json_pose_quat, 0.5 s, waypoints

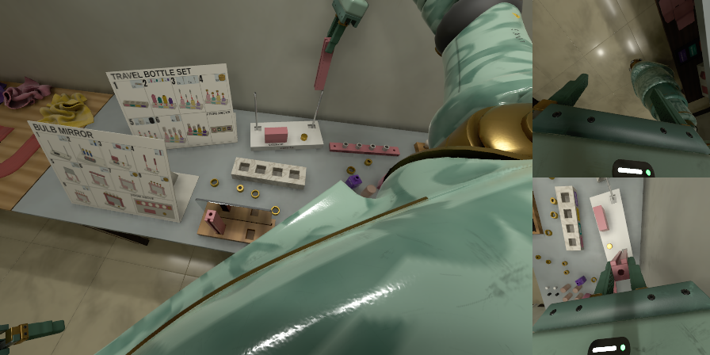R 499 -553 362, 14 21 -97, 84 -54 0, 24. L 271 398 187, 0 -1 -100, 0 -100 1, 110. Base. Head -35 60. Camera 91 -38 657, 41 -29 -87, -57 -82 0
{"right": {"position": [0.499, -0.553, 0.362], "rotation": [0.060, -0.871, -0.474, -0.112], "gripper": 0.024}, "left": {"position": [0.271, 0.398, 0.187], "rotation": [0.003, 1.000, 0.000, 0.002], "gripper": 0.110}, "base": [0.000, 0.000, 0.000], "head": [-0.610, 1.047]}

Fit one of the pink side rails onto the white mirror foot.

{"right": {"position": [0.492, -0.564, 0.358], "gripper": 0.014}, "left": {"position": [0.270, 0.398, 0.187], "rotation": [0.000, 1.000, 0.000, 0.000]}, "base": [0.000, 0.000, 0.001]}
